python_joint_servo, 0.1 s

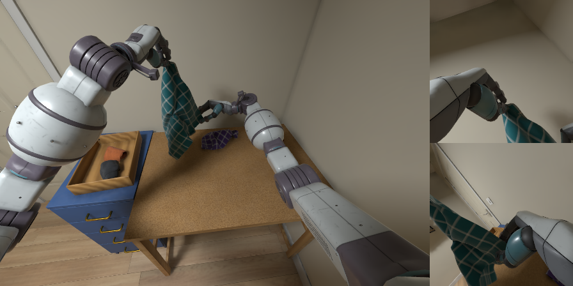R joints 68 12 -19 53 94 -79 0, 854 -6 1069, -48 80 -37, 85 53 5, 17, tips 22 40 153, 30 76 154, 6 78 154. L joints 69 36 -33 120 19 -60 39, 787 103 1359, 76 -22 -62, -59 19 -79, 0, tips 23 -51 151, 30 -70 154, 6 -67 152. Torso joints 525. Base. Head -6 41. Camera 165 -8 1508, 75 -8 -66, -10 -99 0
right.servo_j([1.187, 0.202, -0.329, 0.926, 1.633, -1.371, -0.008])
right.gripper.move(0.017)
right.move_thumb(0.022, 0.040, 0.153)
right.move_index(0.030, 0.076, 0.154)
right.move_middle(0.006, 0.078, 0.154)
left.servo_j([1.209, 0.635, -0.572, 2.090, 0.329, -1.039, 0.676])
left.gripper.move(0.000)
left.move_thumb(0.023, -0.051, 0.151)
left.move_index(0.030, -0.070, 0.154)
left.move_middle(0.006, -0.067, 0.152)
torso.move(0.525)
base.move(0.000, 0.000, 0.000)
head.move(-0.101, 0.720)

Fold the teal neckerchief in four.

right.gripper.move(0.004)
right.move_thumb(0.023, 0.052, 0.150)
right.move_index(0.030, 0.068, 0.152)
right.move_middle(0.006, 0.074, 0.153)
left.move_thumb(0.024, -0.070, 0.143)
left.move_index(0.029, -0.053, 0.147)
left.move_middle(0.006, -0.063, 0.151)
